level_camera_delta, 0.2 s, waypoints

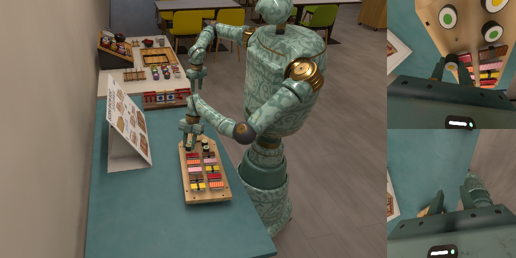R 27 738 1465, 1 100 1, 80 -2 60, 39. L -12 837 1063, -13 95 -29, 91 0 -42, 31. Base. Camera 1713, 1 57 82, 100 -1 0

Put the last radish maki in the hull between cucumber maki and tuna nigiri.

R500500500 L510516523500496500495 B500500500
